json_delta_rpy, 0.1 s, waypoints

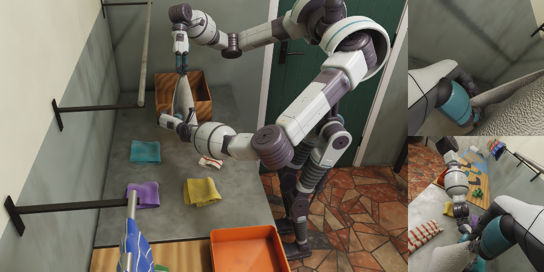R 625 -97 1192, 2 7 -100, 18 98 7, 0, tips 22 42 153, 30 62 154, 6 61 155. L 689 -91 965, -15 -94 -30, -99 15 0, 24, tips 22 -36 153, 30 -80 155, 6 -80 155. Base. Camera 666 1351 1913, -7 -79 -60, -100 10 -1

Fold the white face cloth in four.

{"right": {"position": {"x": -0.2, "y": 0.0, "z": 0.2}, "rotation": {"roll": 0.0, "pitch": 0.2, "yaw": -0.3}, "thumb": {"thumb_x": 2.6, "thumb_y": 23.7, "thumb_z": -9.1}, "index": {"index_x": -1.6, "index_y": -15.4, "index_z": -7.0}, "middle": {"middle_x": 0.9, "middle_y": -8.2, "middle_z": -4.3}}, "left": {"position": {"x": 0.0, "y": 0.6, "z": 0.4}, "thumb": {"thumb_x": 0.2, "thumb_y": 0.0, "thumb_z": 0.0}, "index": {"index_x": 0.0, "index_y": -0.2, "index_z": 0.1}, "middle": {"middle_x": 0.0, "middle_y": 0.1, "middle_z": 0.0}}, "base": {"forward": 0.1, "left": 0.0, "turn_left": 0.0}}
